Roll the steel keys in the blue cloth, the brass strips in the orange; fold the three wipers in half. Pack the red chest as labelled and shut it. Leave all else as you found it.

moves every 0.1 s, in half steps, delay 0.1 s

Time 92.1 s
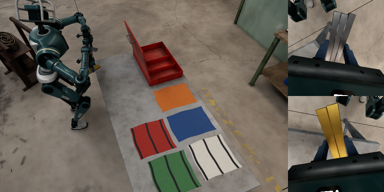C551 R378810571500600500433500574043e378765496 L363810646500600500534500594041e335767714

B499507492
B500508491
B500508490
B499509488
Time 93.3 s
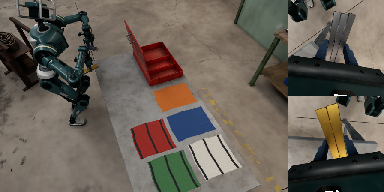C551 R372810574500600500441500580043e365765499 L365810650500600500543500590041e344767720

B500506492
B500504494
B500503496
hold
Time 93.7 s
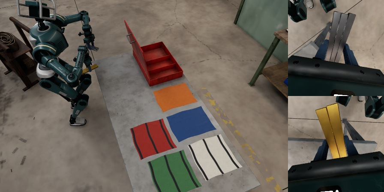C551 R371810574500600500442500581043e363765500 L366810650500600500545500589041e346767721

hold
B500502498
B499504496
B499505494
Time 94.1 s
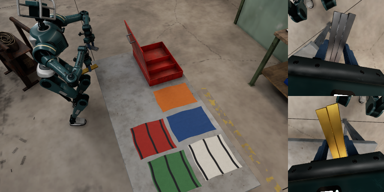C551 R371810574500600500443500582043e362765500 L366810651500600500546500589041e346767722

B499506492
B500507490
B499508489
B499509488
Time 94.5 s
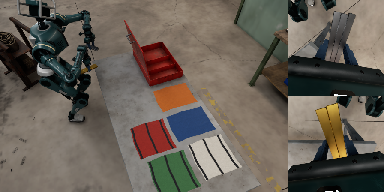C551 R369810575500600500445500584043e358765501 L367810651500600500548500588041e349767723

B499510488
B499510487
B499510487
B499510487
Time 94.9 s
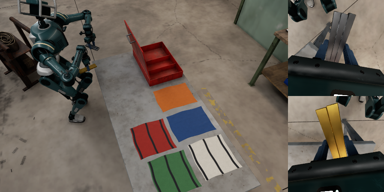C551 R367810576500600500449500586043e353765503 L368810653500600500552500586041e353767725

B499509488
B499509489
B500508490
B500507491
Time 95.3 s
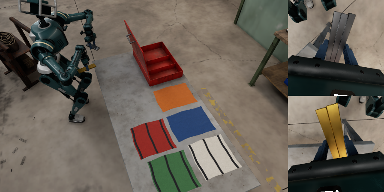C551 R366810577500600500451500587043e349765504 L369810654500600500555500584041e356767726

B499506492
B499504494
B500503496
hold
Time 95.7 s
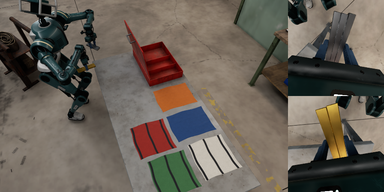C551 R365810578500600500453500588043e347765505 L369810654500600500556500583041e358767727

hold
B499501498
B499503496
B500505494
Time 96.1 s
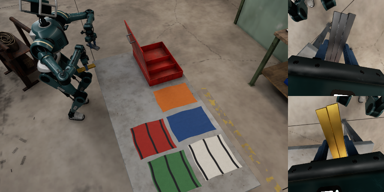C551 R364810578500600500453500588043e346765505 L369810654500600500556500583041e359767727

B500507492
B499508490
B499508489
B499509489
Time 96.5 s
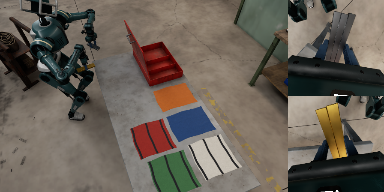C551 R363810579500600500456500590043e343765507 L370810655500600500559500581041e362767728

B499509488
B499510487
B499510487
B499510487
